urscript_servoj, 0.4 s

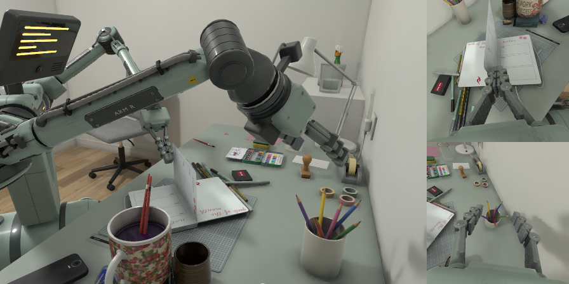R joints -25 102 47 58 120 -72 143, 588 -658 283, 77 19 -61, 24 -97 0, 70. L joints 127 10 -119 109 -50 12 -10, 452 -223 113, 9 -76 -65, -99 -12 0, 0. Torso joints 204. Camera 262 -995 452, 37 86 -35, 92 -39 2
servoj([-0.4356, 1.7773, 0.8240, 1.0159, 2.0862, -1.2543, 2.4912]) # right
rq_move(101) # right
servoj([2.2117, 0.1814, -2.0811, 1.8957, -0.8761, 0.2166, -0.1664]) # left
rq_move(255) # left
set_torso([0.204])

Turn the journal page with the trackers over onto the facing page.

servoj([-0.4339, 1.7768, 0.8240, 1.0173, 2.0843, -1.2550, 2.4924]) # right
servoj([2.1107, 0.2494, -2.0153, 1.8112, -0.8782, 0.3346, -0.2699]) # left
rq_move(254) # left
